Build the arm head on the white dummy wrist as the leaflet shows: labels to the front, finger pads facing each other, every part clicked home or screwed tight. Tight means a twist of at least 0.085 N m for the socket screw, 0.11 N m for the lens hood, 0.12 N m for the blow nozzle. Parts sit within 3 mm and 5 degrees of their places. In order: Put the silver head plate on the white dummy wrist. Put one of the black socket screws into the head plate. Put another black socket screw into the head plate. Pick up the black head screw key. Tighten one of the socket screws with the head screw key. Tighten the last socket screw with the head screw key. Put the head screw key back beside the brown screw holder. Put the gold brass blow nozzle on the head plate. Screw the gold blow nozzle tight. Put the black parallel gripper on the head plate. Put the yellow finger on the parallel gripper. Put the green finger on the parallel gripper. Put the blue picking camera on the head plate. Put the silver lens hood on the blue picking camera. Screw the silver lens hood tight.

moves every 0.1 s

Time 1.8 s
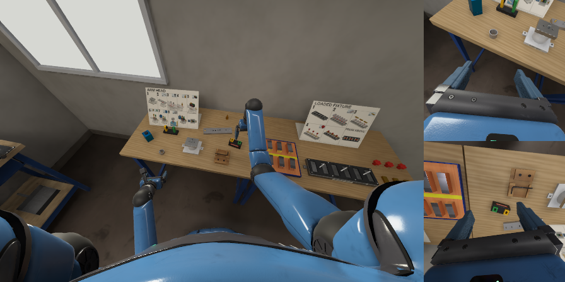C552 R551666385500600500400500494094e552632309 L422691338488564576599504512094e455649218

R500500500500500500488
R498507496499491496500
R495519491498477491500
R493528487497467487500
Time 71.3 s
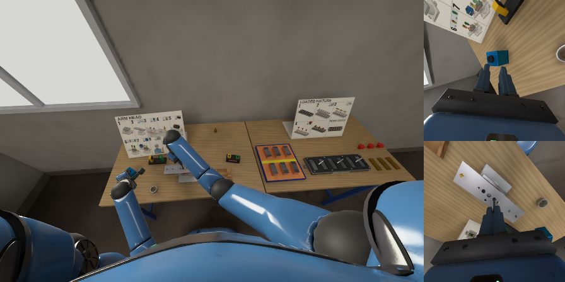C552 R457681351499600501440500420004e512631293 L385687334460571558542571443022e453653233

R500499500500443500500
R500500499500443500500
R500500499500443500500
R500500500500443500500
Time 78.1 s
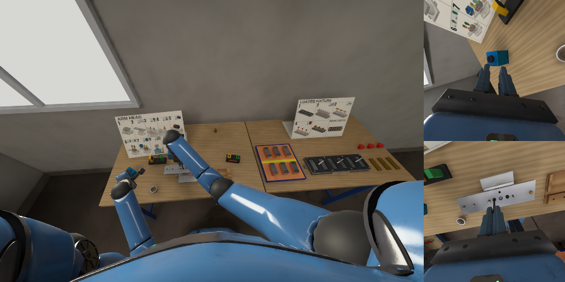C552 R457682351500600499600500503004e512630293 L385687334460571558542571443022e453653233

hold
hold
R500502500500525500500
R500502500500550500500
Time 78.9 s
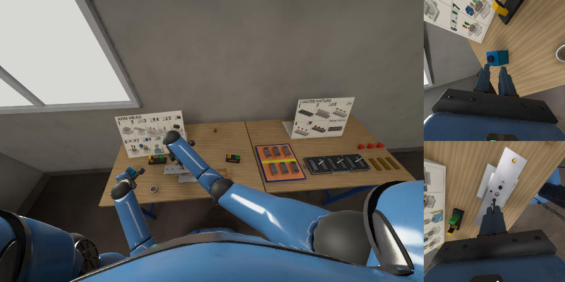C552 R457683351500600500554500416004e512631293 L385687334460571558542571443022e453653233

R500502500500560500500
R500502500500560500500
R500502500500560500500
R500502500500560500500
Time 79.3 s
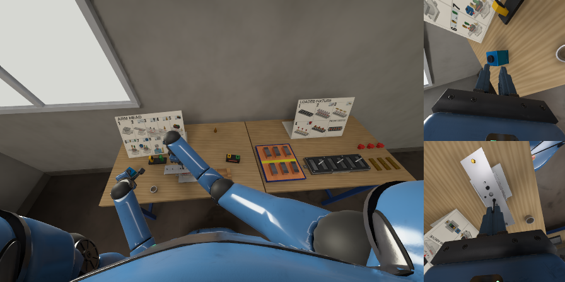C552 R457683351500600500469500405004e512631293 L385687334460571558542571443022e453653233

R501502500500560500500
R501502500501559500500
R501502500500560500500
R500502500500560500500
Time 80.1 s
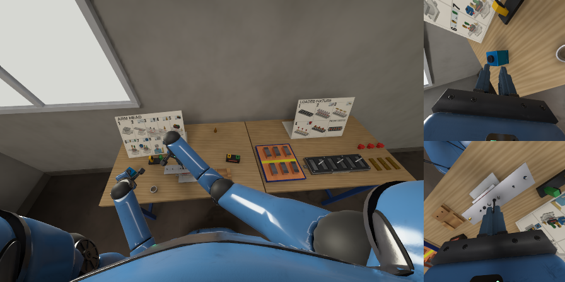C552 R457683351500600501414500551004e512631293 L385687334460571558542571443022e453653233

R500502500501560500500
R501502500500560500500
R501502500500560500500
R500502500500560500500
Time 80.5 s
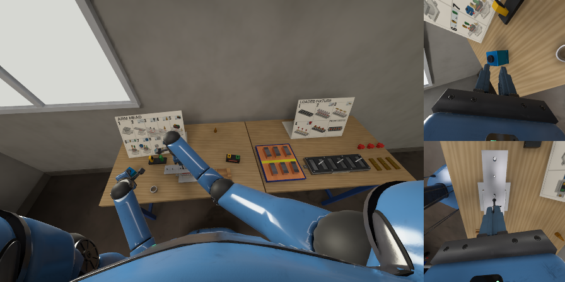C552 R457683351501600501475500597004e512631293 L385687334460571558542571443022e453653233

R500502500500560500500
R500501500500556500500
R500497500500535500500
R500494500500510500500
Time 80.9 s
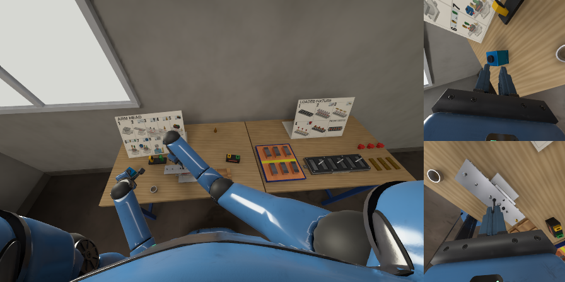C552 R457683351501600500555500583004e512630293 L385687334460571558542571443022e453653233

R500493500500480500500
R500493500501455500500 L500499499
R501496499501445500500
R501500499500444500500
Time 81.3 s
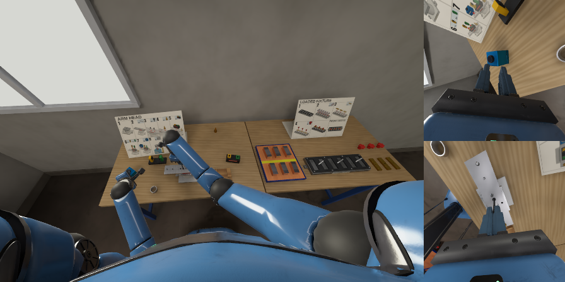C552 R457681351501600501505499600004e512631293 L385687334460571558542571443022e453653233

R500500500499444500500
R500501501499443499500
R500500501500443500500
R500500500500444500500
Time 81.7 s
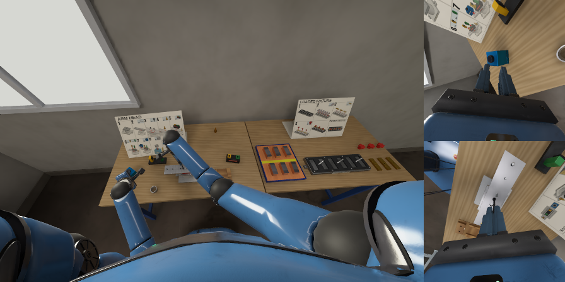C552 R457681351501600501435500576004e512631293 L385688334460571558542571443022e453653233

R500499499500443500500
R500499499500443500500
R500500500500443500500
R500500500500443499500
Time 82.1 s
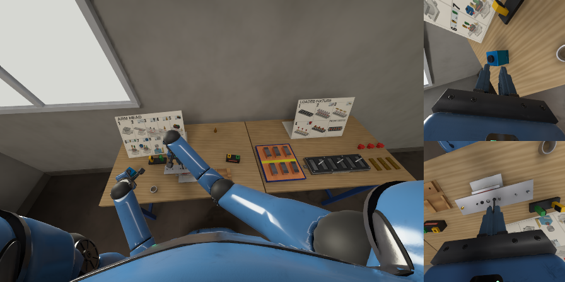C552 R457681351500600501401500490004e512631293 L385687334460571558542571443022e453653233

R500499500500444499500
R499499500499444500500
R500500500499443500500
R500500500500443500500
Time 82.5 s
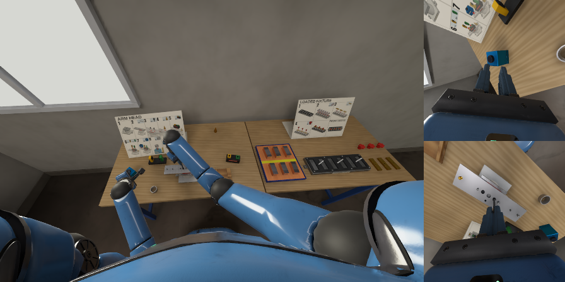C552 R457681351500600500443500418004e512631293 L385688334460571558542571443022e453653233

R500500499500443500500
R500500499500443500500
R500499499500444500500
R500499500500443500500
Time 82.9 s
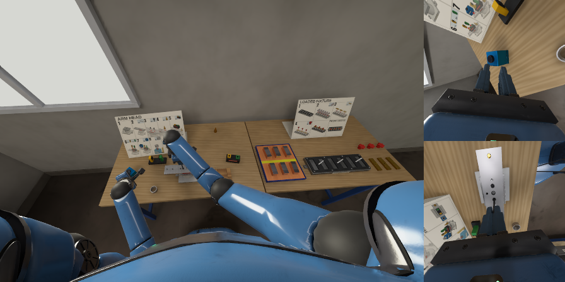C552 R457681351500600500525500403004e512631293 L385687334460571558542571443022e453653233

R500500500500443500500
R501500500500443500500
R501500499500443500500
R501500499500447500500
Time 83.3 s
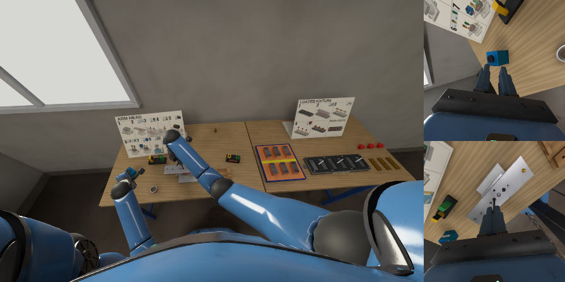C552 R457681350500600499590500456004e512631293 L385687334460571558542571443022e453653233

R500501500500461500500
R500502500500476500500
R500504500500489500500
R500506500
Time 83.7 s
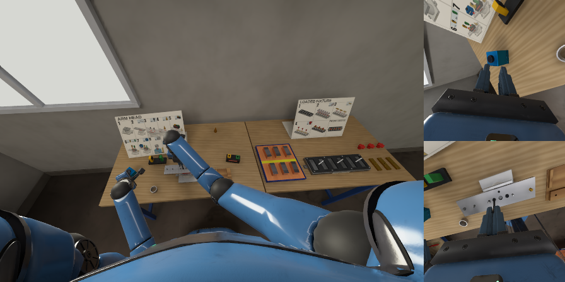C552 R457682350500600500600500496004e512631293 L385687334460571558542571443022e453653233

R500504500
hold
hold
hold
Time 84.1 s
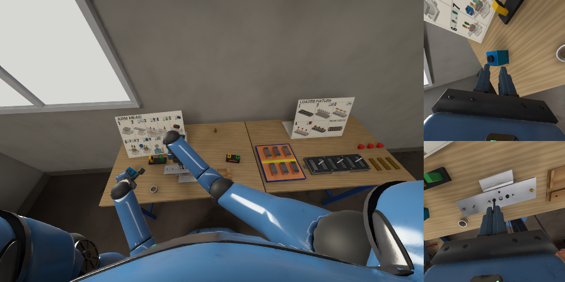C552 R457683351500600499600500496004e512630293 L385687334460571558542571443022e453653233

R500502500500511500500
R500502500500520500500
R500502500500516500500
hold
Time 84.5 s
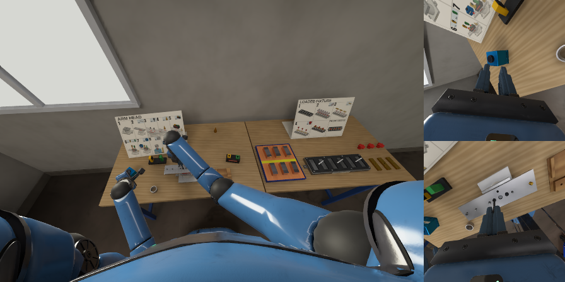C552 R457683351500600499597500478004e512630294 L385687334460571558542571443022e453653233

hold
R501502500500490500500
R501501500500480500500
R500495500500485500500
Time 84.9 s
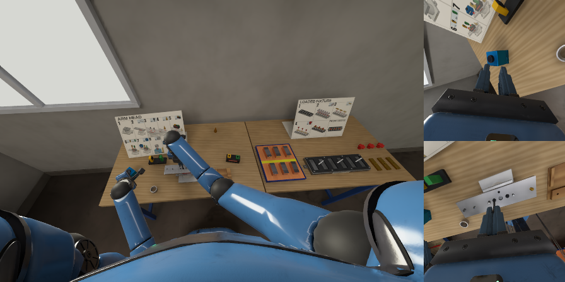C552 R457683351500600499600500495004e512631293 L385687334460571558542571443022e453653233

R502489500500494500500
R512485500500496500500
R521486501500495500500
R521488501500495500500
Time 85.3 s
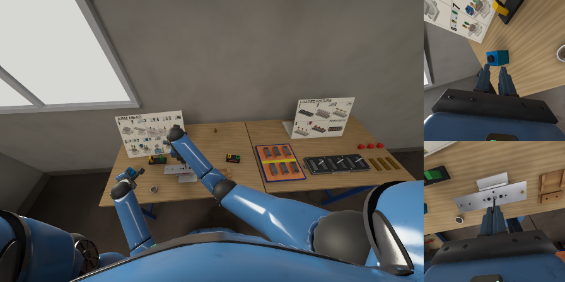C552 R463677351500600500600500503004e515633293 L385687334460571558542571443022e453653233

R516491501500495499500
R510494501
R505497501
R502499500500499500500
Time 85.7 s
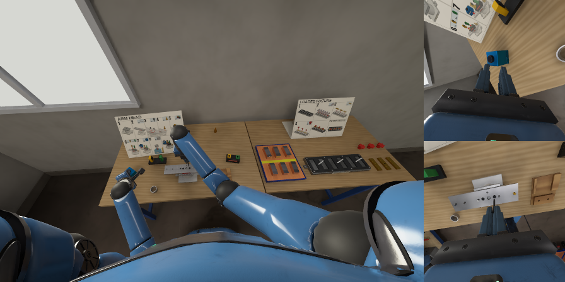C552 R467675351501600500600499506004e517634292 L385687334460571558542571443022e453653233

hold
R501500500
hold
hold
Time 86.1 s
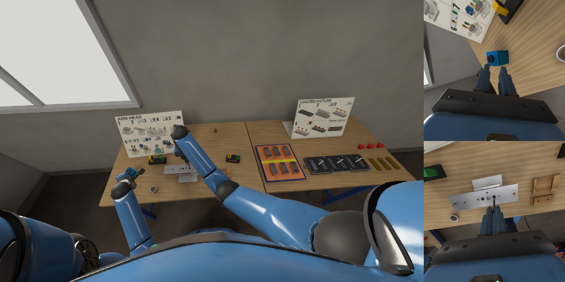C552 R467675351500600500600500507004e517634292 L385687334460571558542571443022e453653233

hold
hold
R500505499500497500500
R500510499500494500500
R501512499500494500500
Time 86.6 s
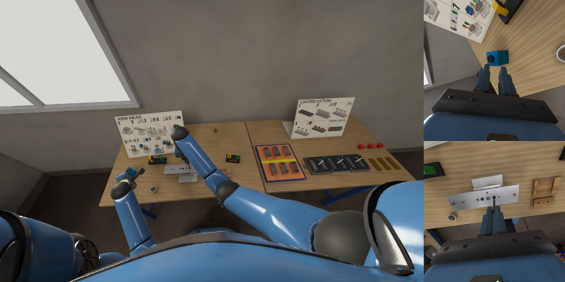C552 R467677351500600500599500510004e518635292 L385688334460571558542571443022e453653233

R501511500501494500500
R500508500
R500504500
R500504500
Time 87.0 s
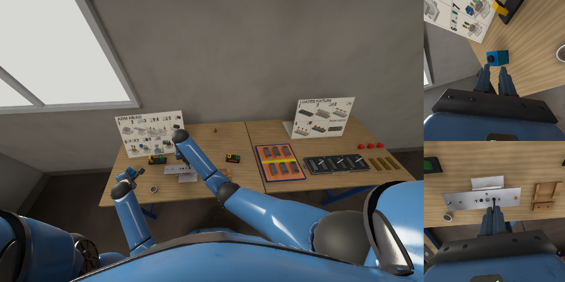C552 R467681351500600501599499517004e518635291 L385687334460571558542571443022e453653233

R500506500
hold
R501502500
hold
hold
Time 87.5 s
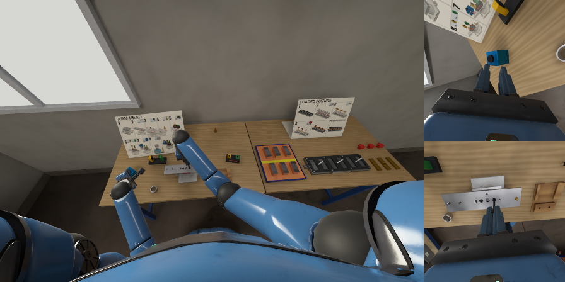C552 R467682351500600501599500517004e518635291 L385687334460571558542571443022e453653233

R500502500500524500500
R500502500500549500500
R500502500500558500500
R500502500500558500500
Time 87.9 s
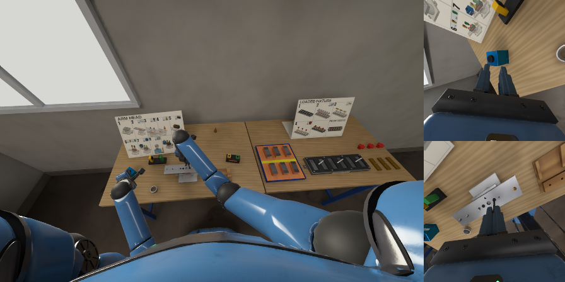C552 R467682351500600500592500460004e518635291 L385687334460571558542571443022e453653233

R500502500500558500500
R500502501500559500500
R500502501500559500500
R501502501500559500500
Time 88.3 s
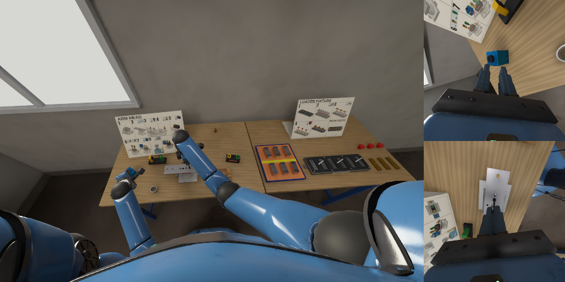C552 R467682351500600500528500404004e518635292 L385687334460571558542571443022e453653233

R501502500500559500500
R501502500500559500500
R501502500500559500500
R501502501500559500500
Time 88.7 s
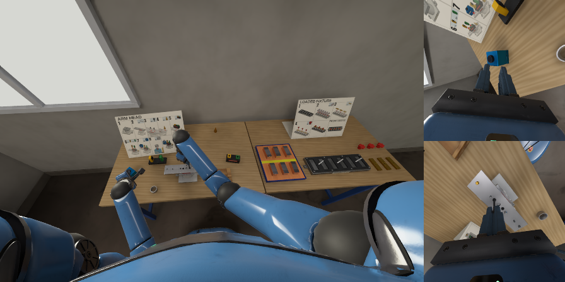C552 R467682351500600500444500417004e518635291 L385687334460571558542571443022e453653233

R501502501500559500500
R501502500500559500500
R501502500500559500500
R501502500500559500500
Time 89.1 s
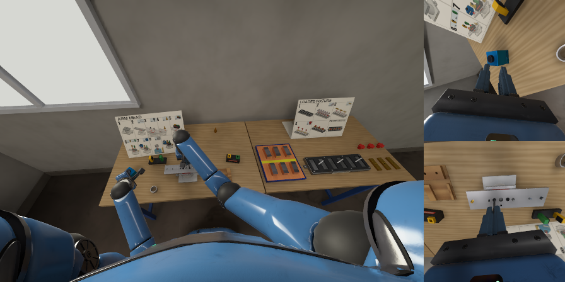C552 R467682352500600500400500491004e518635291 L385687334460571558542571443022e453653233

R501502500500559499500
R501502500500559499500
R501502500500559500500
R501502500500559500500
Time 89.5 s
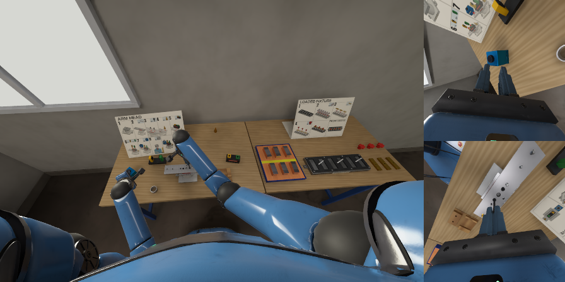C552 R467682352500600500430500571004e518635291 L385687334460571558542571443022e453653233

R501502500500559500500
R501502500501559500500
R501502500501558500500
R501501500500554500500
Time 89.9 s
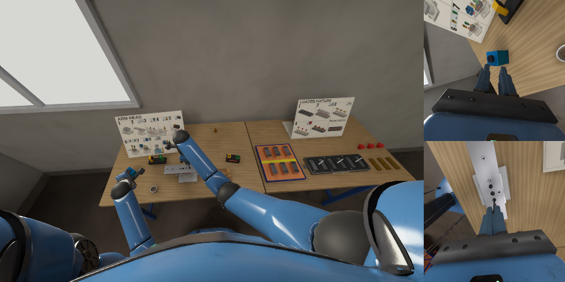C552 R467682351500600501510499600004e519636291 L385687334460571558542571443022e453653233

R501497500500535500500
R500494500500509499500
R500494500500478499500
R500497500500455500500
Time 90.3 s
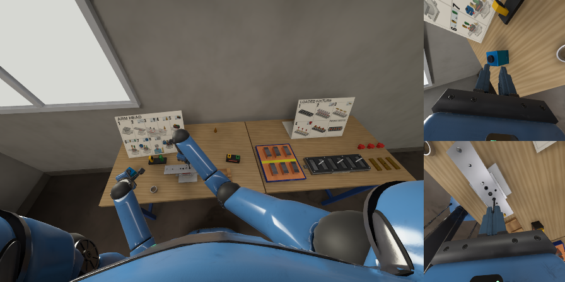C552 R467681351500600500525500597004e518635291 L385687334460571558542571443022e453653233

R500499500500446500500
R500500500500444500500
R500500500500443500500
R500500500499443500500
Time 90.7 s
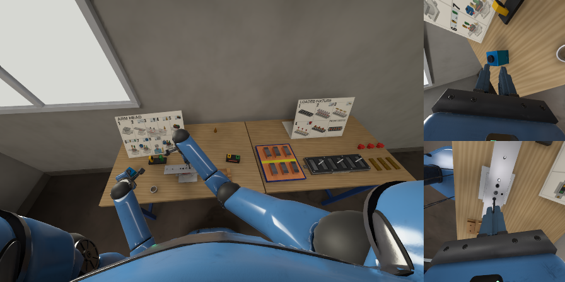C552 R467681351500600501445499583004e518635291 L385687334460571558542571443022e453653233

R500499500499443499500
R500499500500443500500
R500500500500444500500
R500500500500444500500
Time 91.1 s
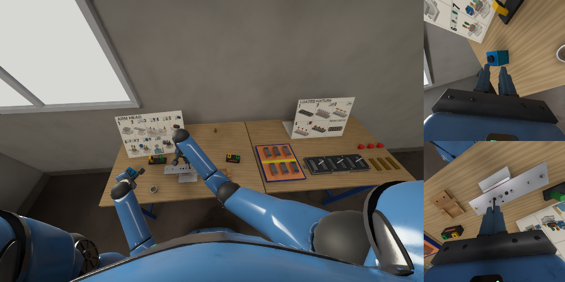C552 R467681351500600500403500523004e518635291 L385688334460571558542571443022e453653233

R499499500500443500500
R499499500500443500500
R500500500500443500500
R500500499500443500500
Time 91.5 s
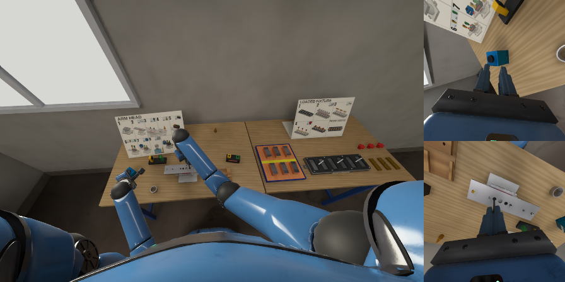C552 R467681352500600500426500433004e518635291 L385687334460571558542571443022e453653233

R500500499500444500500
R500500499500444499500
R500500500500443499500
R500499500500443500500
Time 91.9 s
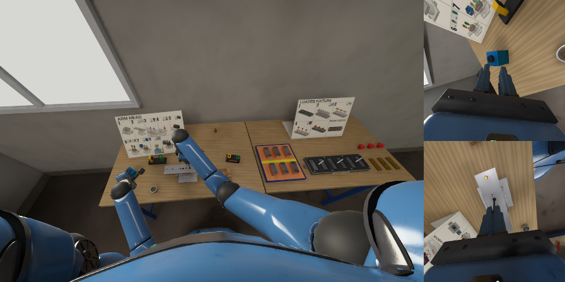C552 R467681351500600500503500400004e518635291 L385687334460571558542571443022e453653233

R500499500500443500500
R501500499500443500500
R500500499500443500500
R500500500500443500500
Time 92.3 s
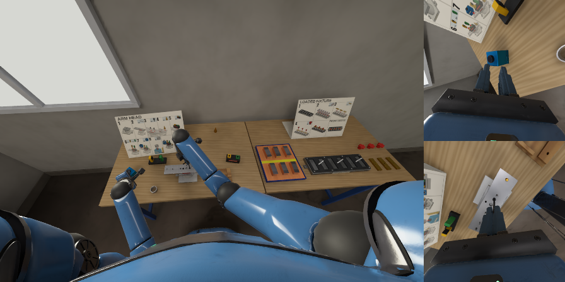C552 R467681351500600500578500437004e518635291 L385687334460571558542571443022e453653233

R500499500500444500500
R501500500500447500500
R501501500500460500500
R500502500500476500500
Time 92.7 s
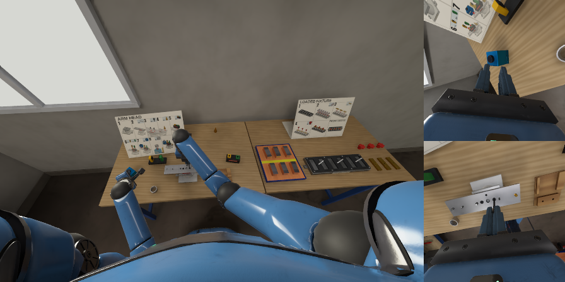C552 R467681351500600500600500507004e518635291 L385687334460571558542571443022e453653233

R500504499500489500500
R500506499
hold
hold
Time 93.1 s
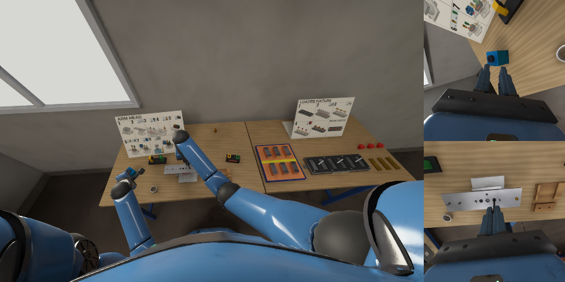C552 R467682351500600500599500517004e518635291 L385687334460571558542571443022e453653233

R500502500500525500500
R500502500500549500500
R500502500500558500500
R500502500500559500500
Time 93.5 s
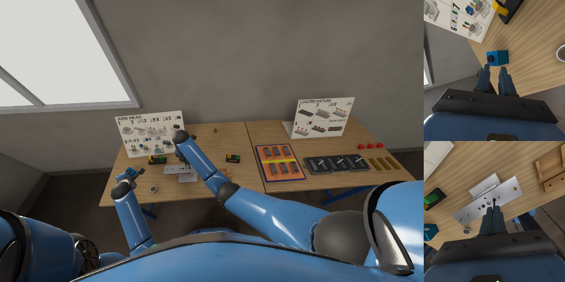C552 R467682351500600500592500460004e518635291 L385687334460571558542571443022e453653233

R500502500500559500500
R500502501500559500500
R500502501500559500500
R501502501500559500500
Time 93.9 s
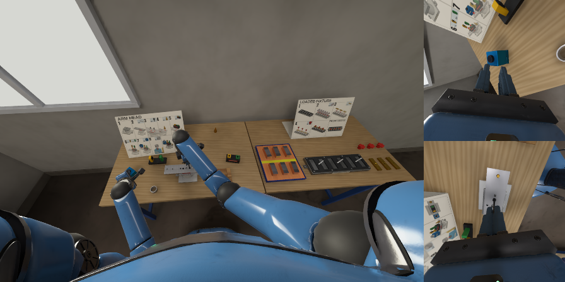C552 R467682351500600500538500408004e518635291 L385687334460571558542571443022e453653233

R501502501500559500500
R501502500500559500500
R501502500500559500500
R501502500500559500500
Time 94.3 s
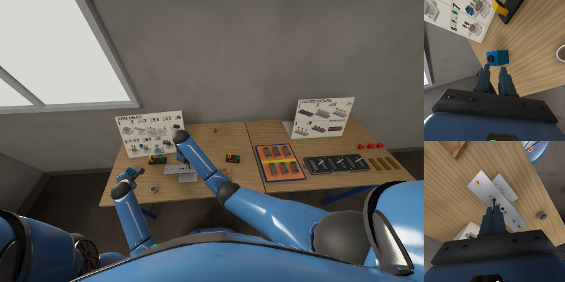C552 R467682351500600500444500417004e518635291 L385687334460571558542571443022e453653233

R501502501500560500500
R501502500500560499500
R501502500500559499500
R501502500500559500500
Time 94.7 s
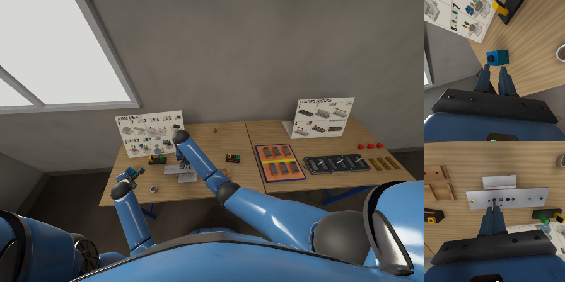C552 R467683352500600500400500491004e518635291 L385687334460571558542571443022e453653233

R501502500500559500500
R501502500500559500500
R501502500500559500500
R501502500500559500500
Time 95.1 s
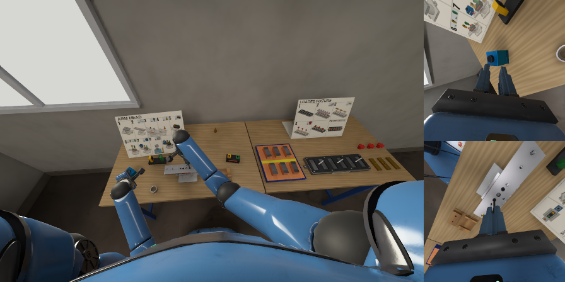C552 R467683352500600500422500563004e518635291 L385687334460571558542571443022e453653233

R501502500501559500500
R501502500501559500500
R501502500500560500500
R501501500500556500500
